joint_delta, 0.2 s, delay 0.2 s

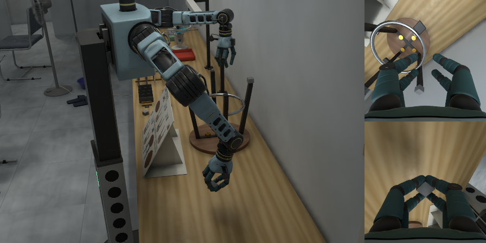R joints 30 82 -85 100 -93 48 24, 228 -394 114, -23 18 -96, -95 15 26, 0, tips 19 -7 130, 19 7 130, -19 7 130, -19 -6 129. L joints 69 39 -70 85 -105 94 79, 532 198 352, -1 -3 -100, 80 59 -2, 28, tips 19 22 131, 19 -22 131, -19 -22 131, -19 22 131. Torso joints 919. Base. Camera -217 -1565 1025, 25 85 -46, 95 -31 -5

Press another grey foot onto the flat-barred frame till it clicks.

R631411501616481697399500t498517491i503475485m503473482r503526483 L413767544691574443437501t500499500i500501500m500500500r500500500 T499 B500500500
